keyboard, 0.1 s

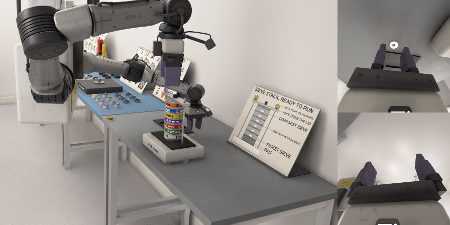R 16 238 1075, 0 100 0, 12 0 -99, 94. L 162 671 1935, 0 100 0, -89 0 -45, 36. Base. Camera 721, 2 30 95, 100 -5 0

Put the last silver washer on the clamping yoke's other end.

L> f8
